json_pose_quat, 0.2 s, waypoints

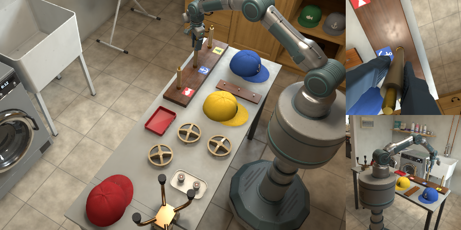R 744 -35 189, -1 0 -100, 91 -40 -1, 24. Base. Camera -143 1102 1422, 41 -44 -80, -73 -68 0
{"arm": {"position": [0.744, -0.035, 0.189], "rotation": [0.003, -0.838, -0.545, 0.004], "gripper": 0.024}, "base": [0.000, 0.000, 0.000]}

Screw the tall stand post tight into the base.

{"arm": {"position": [0.742, -0.039, 0.190], "rotation": [0.003, -0.915, -0.404, 0.008], "gripper": 0.000}}
